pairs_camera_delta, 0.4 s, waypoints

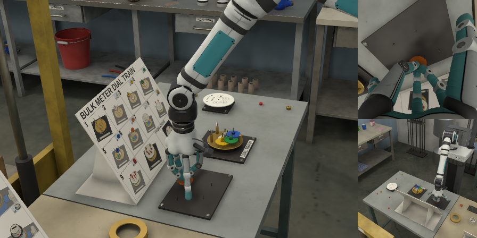R 18 157 1397, 4 88 47, -97 -8 24, 0, tips 0 -7 146, 105 -34 136, 6 7 147, -6 6 147, -105 -34 136. Base. Camera 852, -4 -88 -47

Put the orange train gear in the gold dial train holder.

position x=+10 y=-50 z=-4 grip=-1 thumb thumb_x=+0 thumb_y=+5 thumb_z=-3 index index_x=-8 index_y=+3 index_z=+5 middle middle_x=-4 middle_y=-4 middle_z=-3 ring ring_x=+4 ring_y=-4 ring_z=-3 little little_x=+7 little_y=+3 little_z=+5
